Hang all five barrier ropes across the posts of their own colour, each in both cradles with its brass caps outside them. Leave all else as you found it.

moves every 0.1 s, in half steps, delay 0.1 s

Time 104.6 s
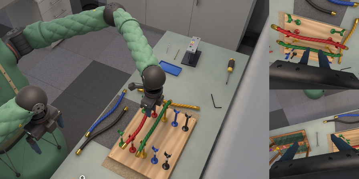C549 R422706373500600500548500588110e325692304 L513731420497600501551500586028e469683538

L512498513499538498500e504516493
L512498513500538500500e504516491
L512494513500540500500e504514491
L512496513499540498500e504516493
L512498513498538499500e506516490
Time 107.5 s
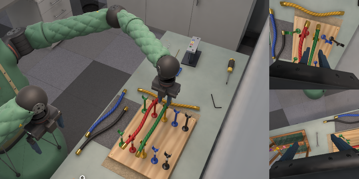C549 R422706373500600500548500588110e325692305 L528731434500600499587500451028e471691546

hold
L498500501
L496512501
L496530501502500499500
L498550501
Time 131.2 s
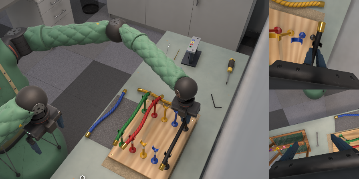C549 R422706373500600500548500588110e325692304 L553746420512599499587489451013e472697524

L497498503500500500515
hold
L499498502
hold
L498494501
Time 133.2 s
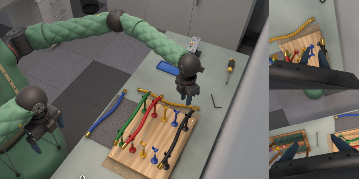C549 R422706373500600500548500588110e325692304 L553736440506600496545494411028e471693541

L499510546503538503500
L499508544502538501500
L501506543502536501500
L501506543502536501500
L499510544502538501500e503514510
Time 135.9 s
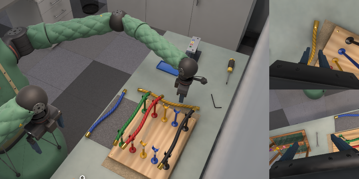C549 R422706373500600500548500588110e325692304 L555761463500600500466500406028e472706559

L496544499500494500500
L497548497
L498546499500498500500e505526480
L496532501e504516482
L496516501
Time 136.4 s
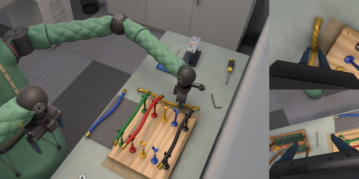C549 R422706373500600500548500588110e325692304 L554773463500600500469500405028e472712560

hold
L498498499
L498498499500500500471
hold
hold
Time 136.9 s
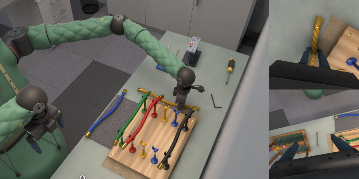C549 R422706373500600500548500588110e325692305 L554775463500600500469500405025e472713560

hold
L498494501
L496484501501502502500
L492470502501506504500
L485446506503510510500
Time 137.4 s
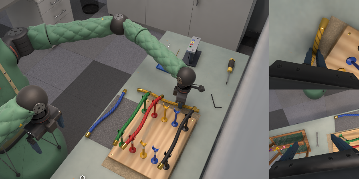C549 R422706373500600500548500588110e325692305 L554773463499600500468500405014e472712560

L480422509506512515500
L474404511509514518500e502464460
L467398515510514524500e502458454
L458392521513510526500
L451398525513508526500
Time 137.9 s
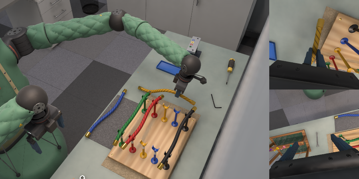C549 R422706373500600500548500588110e325692305 L548752466483598508457499410014e472704557

L440416530512506524500e500476484
L430428535512504522500e490454503
L425440538509502518500e484436517
L429446535507500513500e481438522
L443444525504496509500e483446513
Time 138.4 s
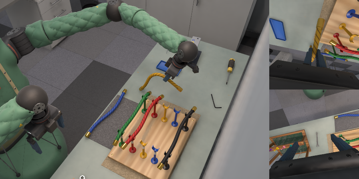C549 R422706373500600500548500588110e325692304 L531733474466592518454500411014e468691561

L463438510502494506500e490458492
L481428499501492504500e489450474
L491418488502490501500e489448459
L493402479502488499500e489442449
L493396475500484500500e483432442
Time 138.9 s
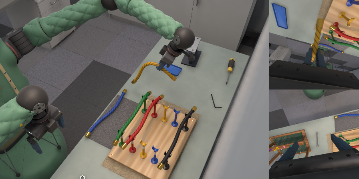C549 R422706374500600500548500588110e325692305 L525715475461591517460500408014e463676563

L492400469500478500500e482434439
L491414465499474498500e488448437
L491438459500472500500e493470442
L492464454500470500500
L492486453500466500500
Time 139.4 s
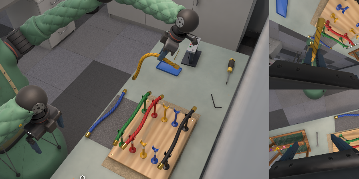C549 R422706373500600500548500588110e325692305 L523693466459591508481500402014e458659553

L491494449500464500500
L491496449500464500500e506504459
L490496445500462500500e509510463
L487494443500462500500e510514466
L490498445498462501500e508510467
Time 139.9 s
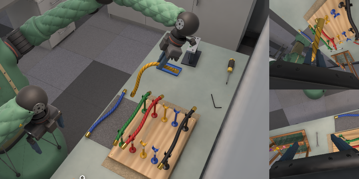C549 R422706373500600500548500588110e325692305 L521693451458591494515500401014e458658548

L490496445498460501500e508512469
L490496445500460500500e513524472
L490496447500462500500
L490498447498462501500
L490496447498462501500e509514471
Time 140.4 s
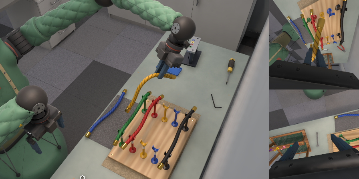C549 R422706373500600500548500588110e325692305 L520693436463591480549500413014e459659545

L490496447499464498500e513522470
L491496451499466498500e511516470
L492496454498468501500e505506470
L491496459498470501500e507512471
L492496463500474500500e513524470
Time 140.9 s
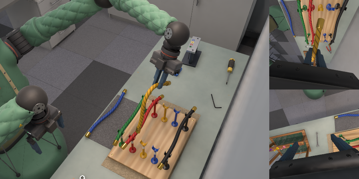C549 R422706373500600500548500588110e325692305 L518693422472591469574500433014e459660542

L494496469500476500500
L495498474498480501500
L495496481498486501500
L496496486500490500500
L497496490499492498500
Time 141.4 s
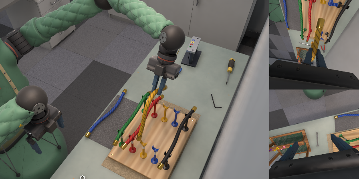C549 R422706373500600500548500588110e325692305 L517692415478591464585500448014e460661540

L496498493500494500500
L497498497500496500500
hold
hold
hold
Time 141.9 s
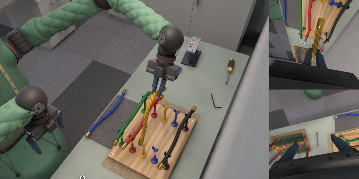C549 R422706373500600500548500588110e325692304 L517693413480591463587500451014e459660540

hold
hold
L497496503
L497496505
hold
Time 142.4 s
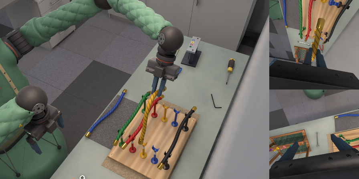C549 R422706373500600500548500588110e325692304 L517693413480591463587500451014e459660540

hold
hold
hold
hold
hold
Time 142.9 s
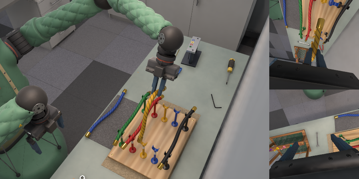C549 R422706373500600500548500588110e325692305 L517693413480591463587500451014e459660540

hold
hold
hold
hold
hold
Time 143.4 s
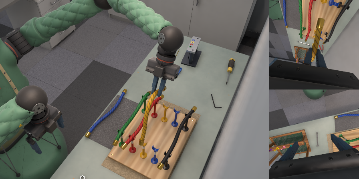C549 R422706373500600500548500588110e325692305 L517693413480591463587500451014e459660540

hold
hold
hold
hold
hold
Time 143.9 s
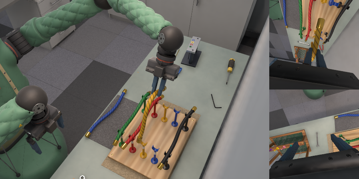C549 R422706373500600500548500588110e325692305 L517693413480591463587500451014e459660540

hold
hold
hold
hold
hold
